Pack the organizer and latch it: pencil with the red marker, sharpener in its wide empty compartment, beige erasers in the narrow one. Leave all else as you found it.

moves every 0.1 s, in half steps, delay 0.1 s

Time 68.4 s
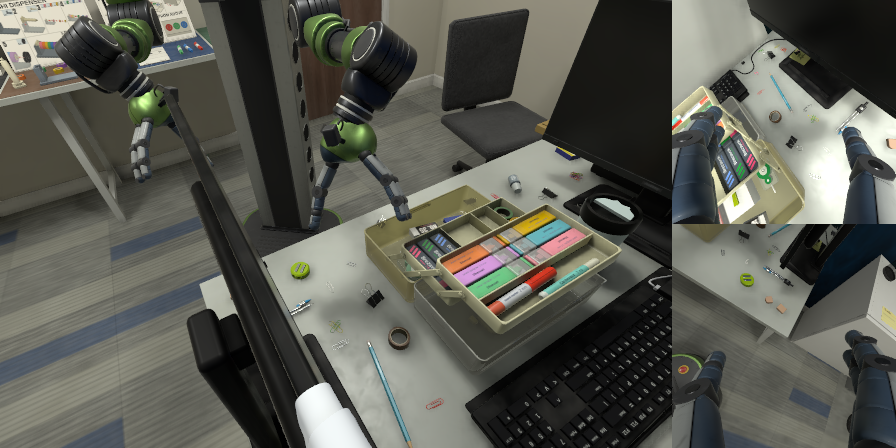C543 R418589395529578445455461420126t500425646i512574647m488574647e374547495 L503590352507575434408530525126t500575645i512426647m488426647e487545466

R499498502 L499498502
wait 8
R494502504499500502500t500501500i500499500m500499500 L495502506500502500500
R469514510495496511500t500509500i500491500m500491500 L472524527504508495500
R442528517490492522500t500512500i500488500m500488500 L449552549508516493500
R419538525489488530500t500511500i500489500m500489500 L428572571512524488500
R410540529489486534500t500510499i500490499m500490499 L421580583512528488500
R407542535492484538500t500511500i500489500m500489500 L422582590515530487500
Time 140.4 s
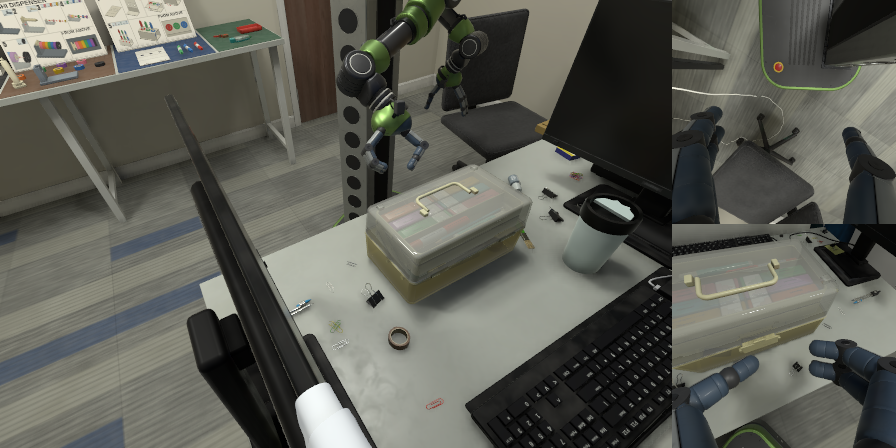C543 R528609409504567426402488484048t500467630i512532630m488532631e564540505 L597649565503600495419506559126t500575645i512426647m488426647e560536600

R539398555524492487500
R529430544515496491500
hold
hold
hold
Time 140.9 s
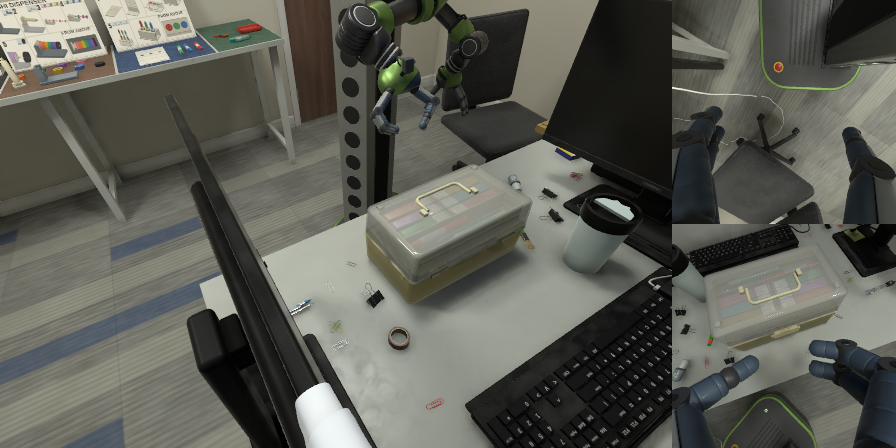C543 R535591419514577437403500477048t500467630i512532630m488532631e569536510 L597649565503600495419506559126t500575645i512426647m488426647e560536600

hold
hold
hold
hold
hold
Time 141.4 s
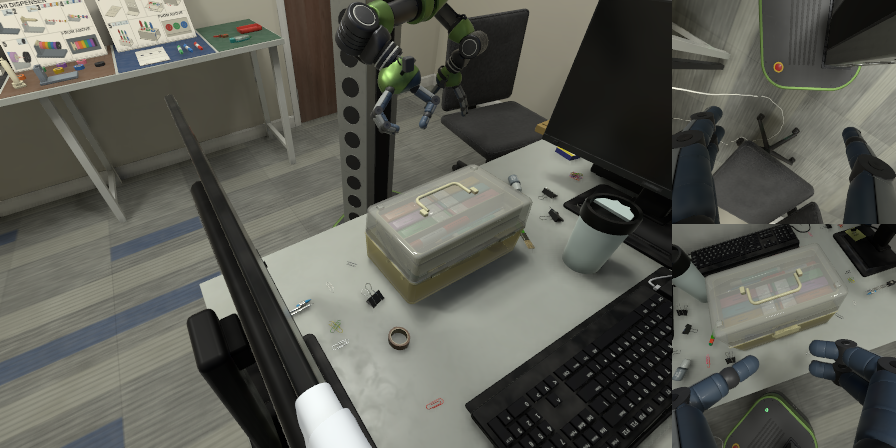C543 R535591419515577438403500477048t500467630i512532630m488532631e569536510 L597649565503600495419506559126t500575645i512426647m488426647e560536600

hold
hold
hold
hold
hold
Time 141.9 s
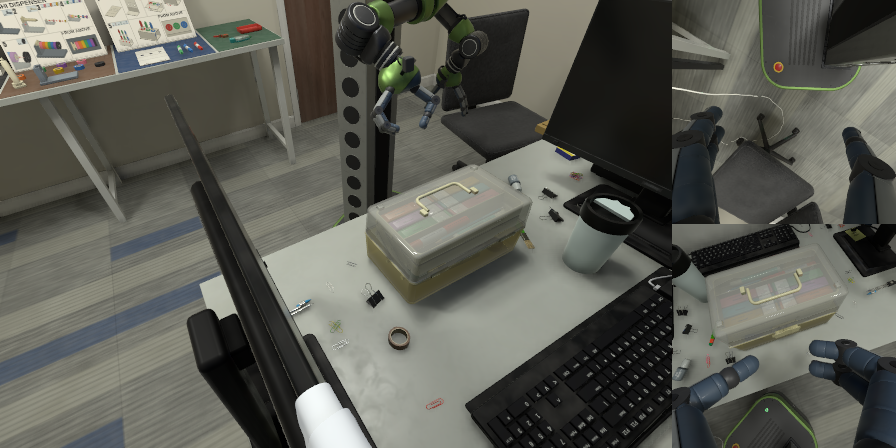C543 R535591419515577438403500477048t500467630i512532630m488532631e569536510 L597649565503600495419506559126t500575645i512426647m488426647e560536600

hold
hold
hold
hold
hold
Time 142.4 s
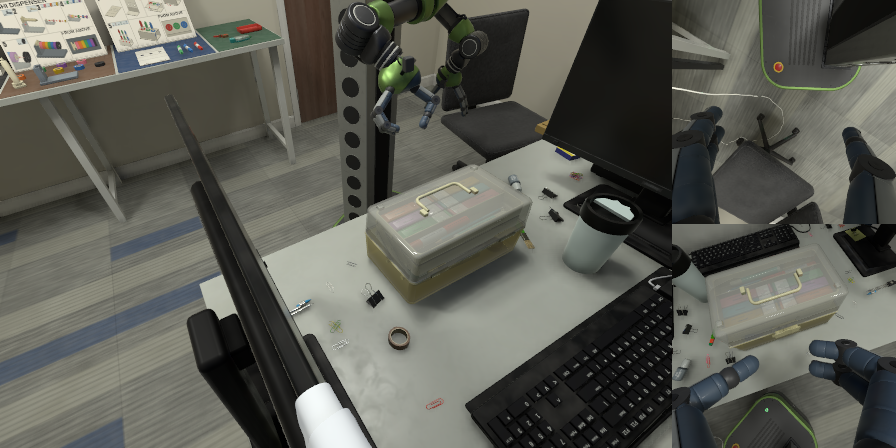C543 R535591419515577438403500477048t500467630i512532630m488532631e569536510 L597649565503600495419506559126t500575645i512426647m488426647e560536600

hold
hold
hold
hold
hold
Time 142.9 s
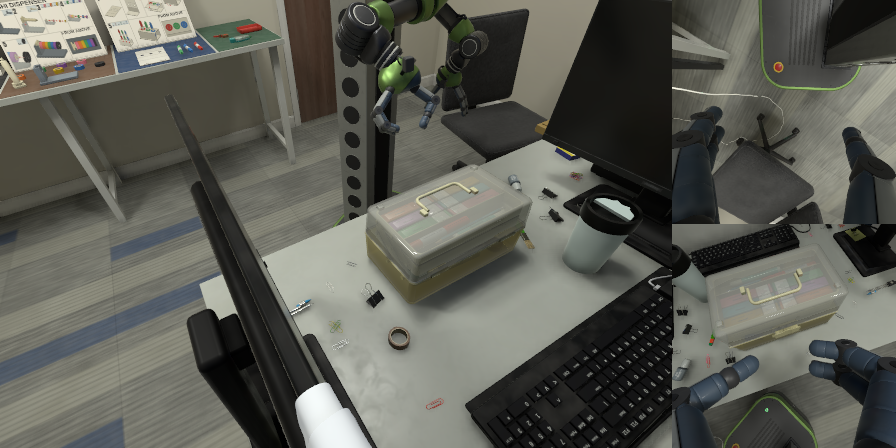C543 R535591419515577438403500477048t500467630i512532630m488532631e569536510 L597649565503600495419506559126t500575645i512426647m488426647e560536600

done
